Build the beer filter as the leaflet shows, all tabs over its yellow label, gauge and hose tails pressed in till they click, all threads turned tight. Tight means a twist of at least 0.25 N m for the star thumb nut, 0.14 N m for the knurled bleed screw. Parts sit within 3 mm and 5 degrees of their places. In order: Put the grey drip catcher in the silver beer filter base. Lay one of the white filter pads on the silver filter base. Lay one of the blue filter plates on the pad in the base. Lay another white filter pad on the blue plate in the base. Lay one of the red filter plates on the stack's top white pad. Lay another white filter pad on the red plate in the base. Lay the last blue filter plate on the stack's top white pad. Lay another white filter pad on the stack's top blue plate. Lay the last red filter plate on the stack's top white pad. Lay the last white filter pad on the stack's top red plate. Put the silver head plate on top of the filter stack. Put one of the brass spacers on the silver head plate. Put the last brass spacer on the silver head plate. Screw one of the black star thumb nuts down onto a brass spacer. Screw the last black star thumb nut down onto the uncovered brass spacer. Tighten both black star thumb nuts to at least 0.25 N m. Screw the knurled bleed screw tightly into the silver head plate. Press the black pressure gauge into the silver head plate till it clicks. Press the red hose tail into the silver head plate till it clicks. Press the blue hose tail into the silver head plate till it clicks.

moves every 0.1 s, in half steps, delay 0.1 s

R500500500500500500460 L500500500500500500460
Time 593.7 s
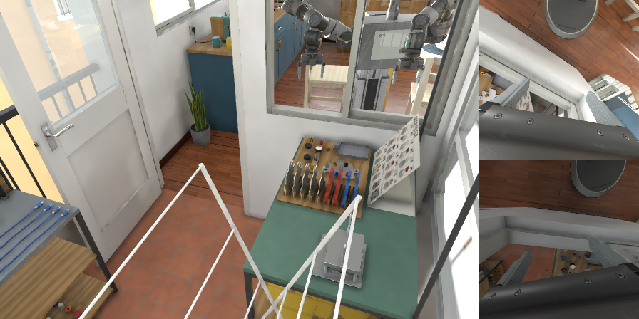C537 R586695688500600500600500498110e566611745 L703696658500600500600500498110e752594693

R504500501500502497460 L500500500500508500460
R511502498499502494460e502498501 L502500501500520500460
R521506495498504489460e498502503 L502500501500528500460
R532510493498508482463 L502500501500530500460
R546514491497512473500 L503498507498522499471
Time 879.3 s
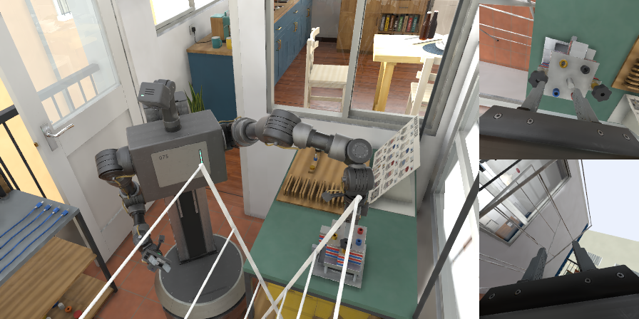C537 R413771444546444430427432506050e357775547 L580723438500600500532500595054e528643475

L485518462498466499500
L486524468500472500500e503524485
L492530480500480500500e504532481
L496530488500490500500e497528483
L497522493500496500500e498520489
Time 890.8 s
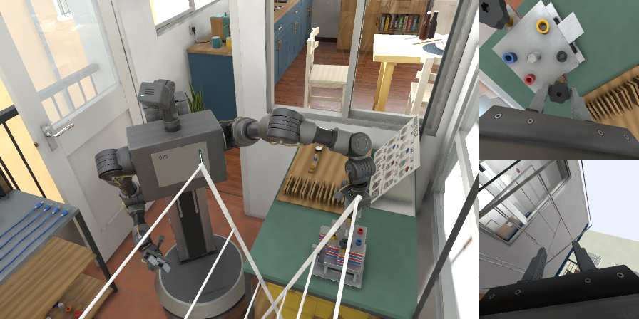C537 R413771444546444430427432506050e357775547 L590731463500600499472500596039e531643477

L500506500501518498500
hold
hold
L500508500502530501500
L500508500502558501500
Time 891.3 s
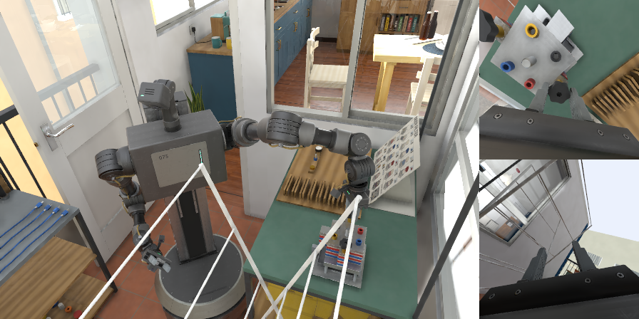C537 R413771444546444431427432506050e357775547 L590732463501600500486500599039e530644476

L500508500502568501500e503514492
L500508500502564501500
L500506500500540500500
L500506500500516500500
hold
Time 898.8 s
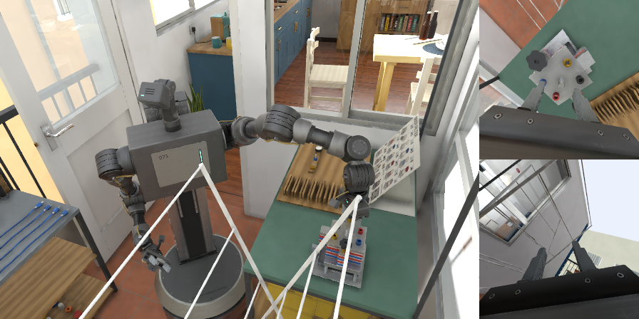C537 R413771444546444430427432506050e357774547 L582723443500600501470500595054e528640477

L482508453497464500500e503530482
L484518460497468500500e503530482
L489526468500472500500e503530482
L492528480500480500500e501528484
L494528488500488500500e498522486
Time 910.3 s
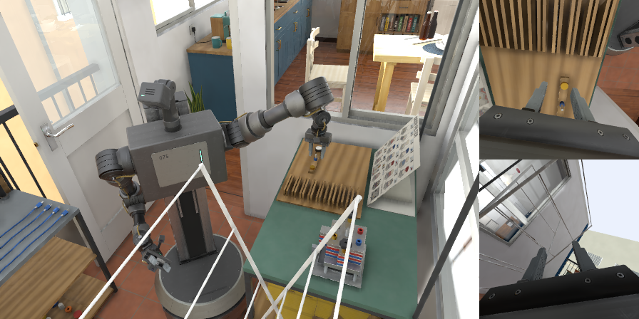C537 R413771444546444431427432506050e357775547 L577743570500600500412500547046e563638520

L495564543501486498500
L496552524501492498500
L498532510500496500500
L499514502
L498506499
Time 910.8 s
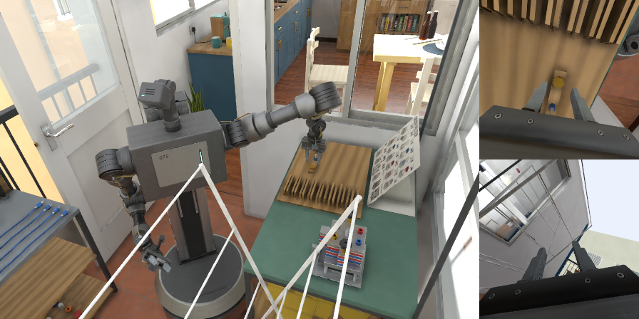C537 R413771444546444431427432506050e357775547 L576759580500600500407500536046e573648534

L500504500
hold
L500500500
hold
hold
hold
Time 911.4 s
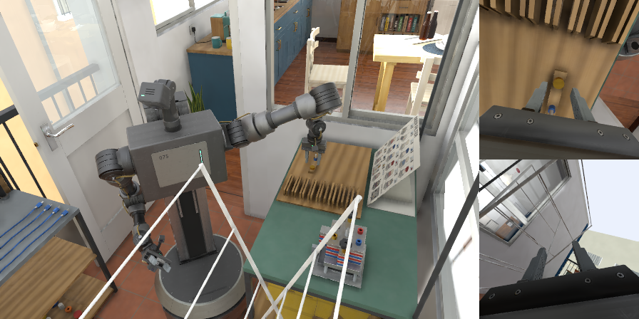C537 R413771444546444431427432506050e357775547 L576760580500600500407500536046e573649534

L500504500
L501508498
L501516498
L501524498
L500528500
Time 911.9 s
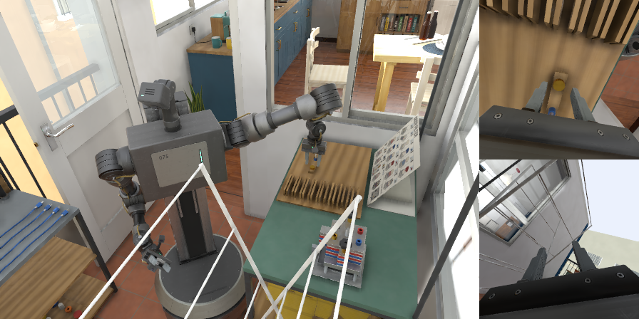C537 R413771444546444430427432506050e357775547 L576762580500600500407500536046e574650534

L500526500501500498500
L500518500
L498510499
hold
hold
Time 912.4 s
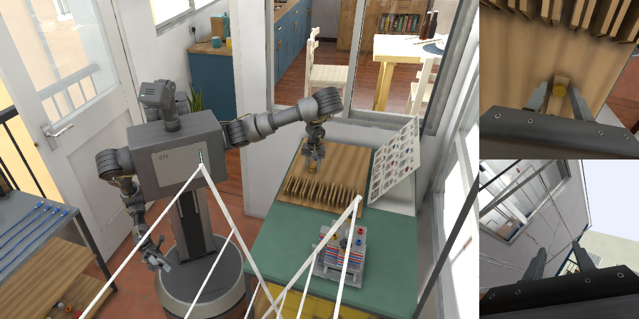C537 R413771444546444431427432506050e357775547 L576767580501600500407500536046e576654536

L500500500500500500460
L500500500500500500460
L500500500500500500460
L500500500500500500460
L500500500500500500473
hold
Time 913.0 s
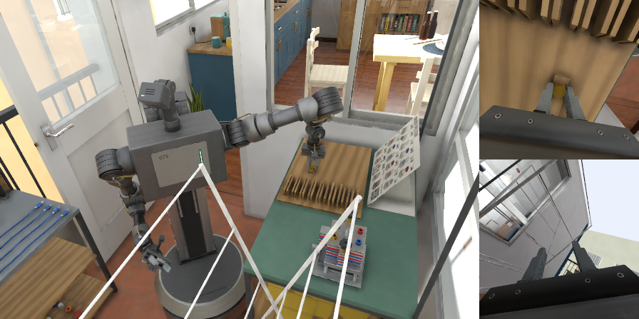C537 R413771444546444431427432506050e357775547 L576768580500600500407500536024e576654536

L500498500
L500488497
L499478492500498500500
L498464474500492500500
L497452452499486502500
L496446429500480500500
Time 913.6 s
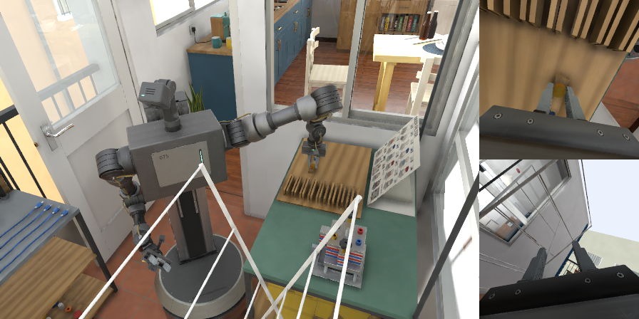C537 R413770444546444431427432506050e357775547 L576762576500600500405500532024e574651532

L496448414500476500500e447448422
L496452404500472500500e438452418
L495454399500470500500
L495454396500470500500
L496454397497470500500
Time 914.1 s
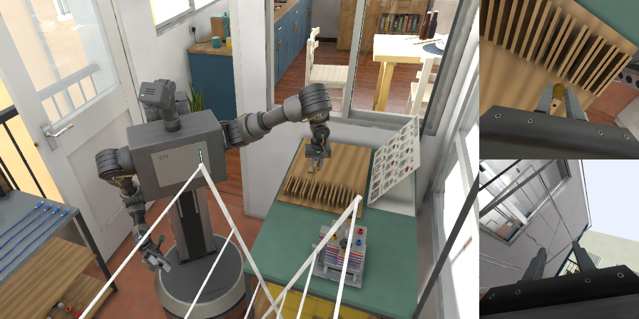C537 R413771444546444430427432506050e357775547 L575747549501600501400500505024e555637505

L496456397497468500500
L495458399500468500500
L496460397500468500500e416478446
L497460393498466499500e419478458
L496460397498466499500e426482466
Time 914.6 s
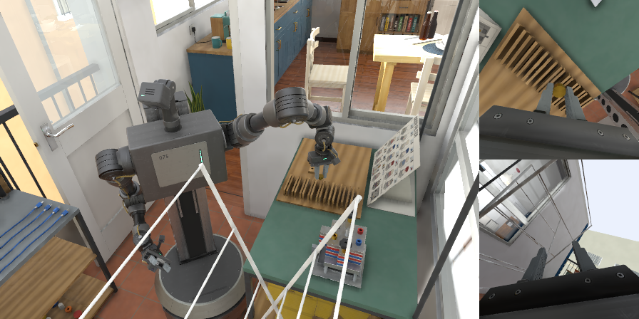C537 R413771444546444430427432506050e358775547 L574737523500600501402501478024e537631491

L496460397499466502500e432486472
L496460394499464502500e438486481
L496462394498464499500e444488485
L496464394498466499500e456490489
L496468394500466500500e466494493
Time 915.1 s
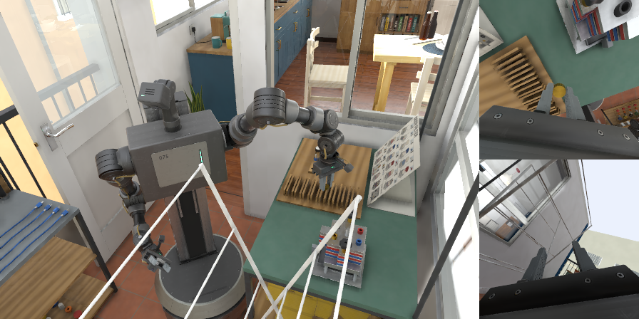C537 R413771444546444430427432506050e357775547 L573726495500600501415501448024e518628483

L496480394500468500500e480500493
L497490393498470499500
L498502391497470500500
L496510390497472500500
L497514393498474499500
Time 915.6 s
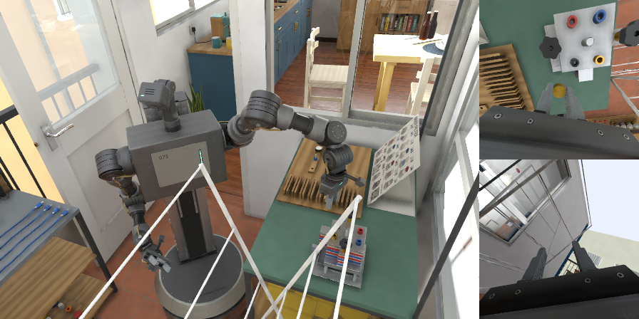C537 R413771444546444430427432506050e357775547 L572723466500600501433501425024e513629480

L498516401498476499500e514534476
L497518420497480500500e515542472
L497520444499486502500e510538475
L499516470500492500500e506524485
L500510490
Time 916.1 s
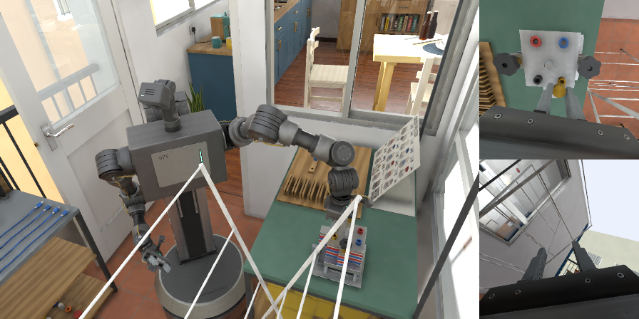C537 R413771444546445430427432506050e357775547 L572728444500600501448501415024e517639473

L501504498498498499500
L500502500
hold
hold
hold
hold
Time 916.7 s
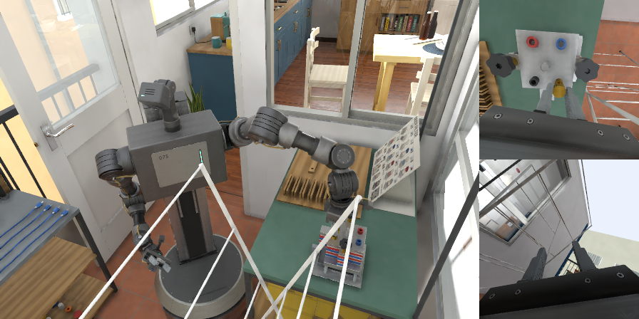C537 R413771444546444431427432506050e357775547 L572729443501600500449500414024e517639473

hold
L500502500
L500504500
L499504502
L499502502
L499502502
L500504500
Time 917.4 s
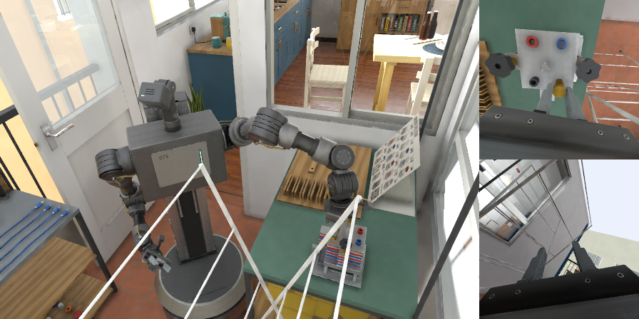C537 R413771444546444431427432506050e357775547 L572730444501600500449500414024e517640473

L500508500
L500510500
L500510500
L500510500
L500508500
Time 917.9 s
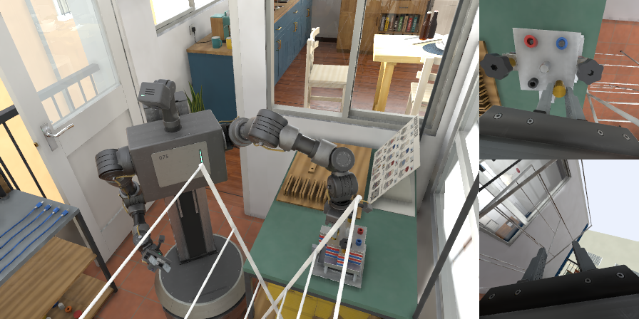C537 R413771444546444430427432506050e357775547 L572732444501600500449500414024e517641472

L500506500499504502500
L502502501500520500500
L502502501500542500500
L502502501500570500500
L502502501500590500500
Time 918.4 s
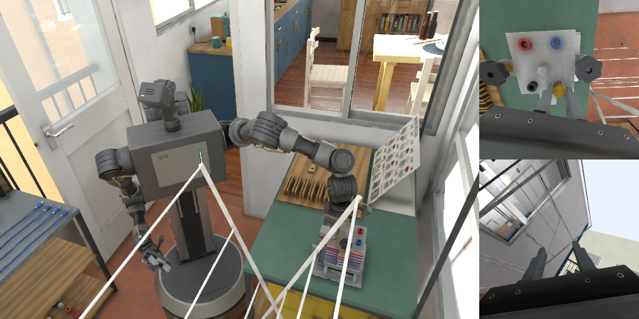C537 R413771444546444430427432506050e357775547 L571733444500600500436500423024e517642471

L500502500500598500500
L500504500500600500500
L500504500500600500500
L502504501500600500500e495518489
L500504500500600500500e500504497
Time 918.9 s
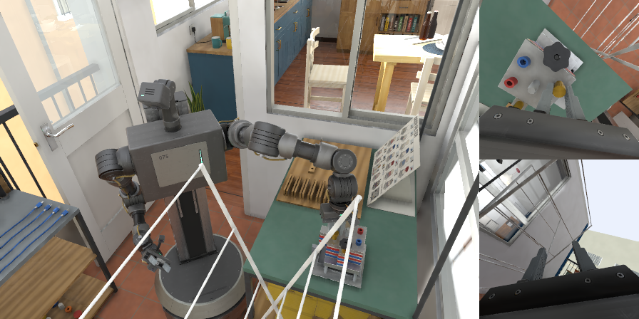C537 R413771444546444430427432506050e357775547 L571733444500600500401500511024e515649467

L500504500500600500500
L500504500500600500500e498502499
L500504500501598498500
L500504500500598500500e499500502
L500504500500600500500
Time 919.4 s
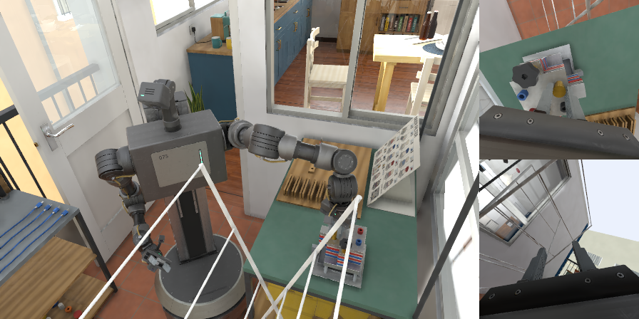C537 R413771444546444431427432506050e357775547 L572733444500600500450500587024e515649466

L500504500500600500500e500498500
L500504500500600500500e500498500
L500504500500600500500e499496502
L500504500500600500500e498502499
L500504500500598500500e498502499
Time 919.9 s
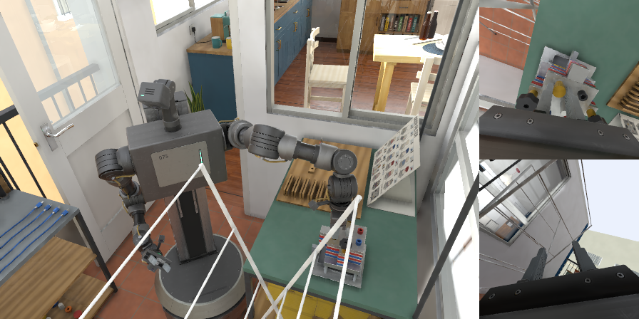C537 R413771444546444431427432506050e357775547 L572733444500600500540500592024e515649467

L502504501501598498500
L502504501500584500500
L502504501500564500500e496510495
L502502501501536498500
hold
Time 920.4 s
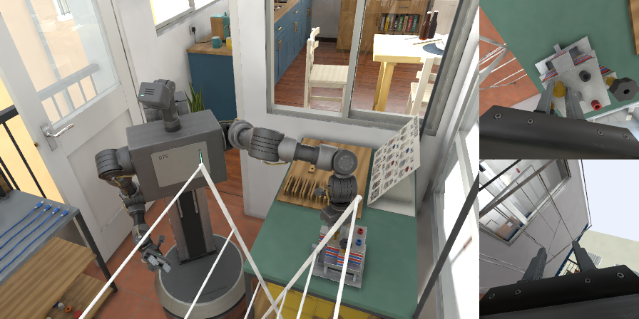C537 R413771444546444430427432506050e357775547 L571733444500600500591500541024e515651466

hold
hold
hold
L500502500500478500510
L500502500500452500508
L502500501501426498500
